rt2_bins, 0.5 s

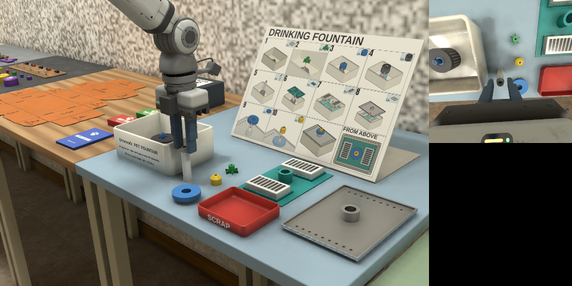R 607 104 84, -1 0 -100, 19 -98 -1, 30. Camera 150 -690 444, 52 77 -37, 82 -57 -6

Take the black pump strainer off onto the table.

0 135 166 144 128 128 130 87
